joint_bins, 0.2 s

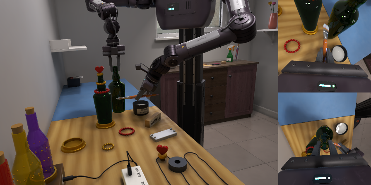R joints 95 74 -114 129 -75 -11 102, 330 -290 266, -1 -1 -100, -66 75 0, 26. L joints 48 17 -96 88 -30 -17 -113, 340 -158 127, 2 -63 -78, -94 -27 20, 10. Torso joints 930. Base. Camera 1203 327 429, -84 -47 -27, -47 88 -6

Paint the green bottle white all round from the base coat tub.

128 128 128 128 128 128 128 0 124 124 124 117 135 132 121 0 128 128 128 128
